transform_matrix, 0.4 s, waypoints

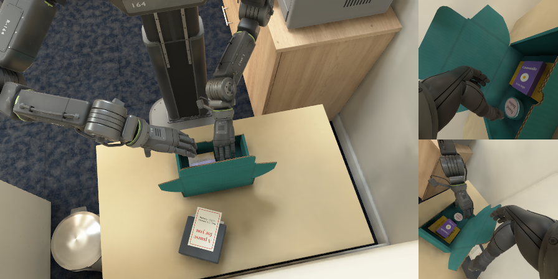R 452 -49 317, 16 3 -99, 0 100 3, 81, tips 13 -16 100, 18 95 101, 4 95 102, -10 95 99, -24 93 82. L 403 99 106, 36 17 -92, -90 34 -28, 66, tips 13 0 105, 17 -78 105, 4 -78 105, -11 -78 102, -23 -79 90. Base. Camera 753 21 1051, -39 4 -92, 17 98 -3
right matrix: -0.987 -0.001 0.159 0.452 0.003 1.000 0.025 -0.049 -0.159 0.025 -0.987 0.317; gripper: 0.081; thumb: 0.013 -0.016 0.100; index: 0.018 0.095 0.101; middle: 0.004 0.095 0.102; ring: -0.010 0.095 0.099; little: -0.024 0.093 0.082
left matrix: -0.265 -0.895 0.358 0.403 -0.923 0.343 0.172 0.099 -0.277 -0.285 -0.918 0.106; gripper: 0.066; thumb: 0.013 0.000 0.105; index: 0.017 -0.078 0.105; middle: 0.004 -0.078 0.105; ring: -0.011 -0.078 0.102; little: -0.023 -0.079 0.090
base: 0.000 0.000 0.000

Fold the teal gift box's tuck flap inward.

right matrix: -0.987 -0.008 0.159 0.452 -0.003 1.000 0.028 -0.050 -0.159 0.027 -0.987 0.317; thumb: 0.013 -0.017 0.099; index: 0.018 0.095 0.102
left matrix: -0.246 -0.795 0.554 0.378 -0.969 0.205 -0.136 0.074 -0.005 -0.571 -0.821 0.168; thumb: 0.013 0.001 0.105; ring: -0.011 -0.079 0.102; little: -0.023 -0.080 0.090
